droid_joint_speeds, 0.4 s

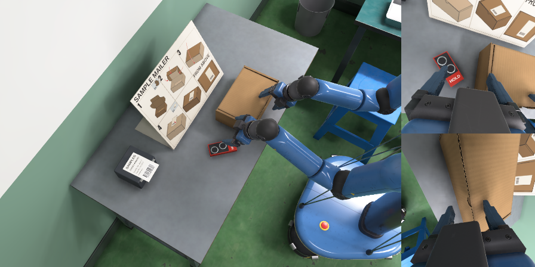R joints -28 10 103 -15 -85 -64, 555 -21 874, 54 0 -84, 84 0 54, 69. L joints -2 11 105 5 -80 5, 616 180 895, 58 -11 -80, 1 -99 14, 94. Torso joints 654. Base. Camera 375 766 2180, 24 -36 -90, -87 -50 -3

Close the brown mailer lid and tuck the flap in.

[0.01, -0.04, 0.40, 0.12, -0.26, -0.29, 0.70, -0.01, 0.09, 0.22, -0.08, -0.33, -0.05, 0.43, 0.001, 0.000, 0.000, 0.000]
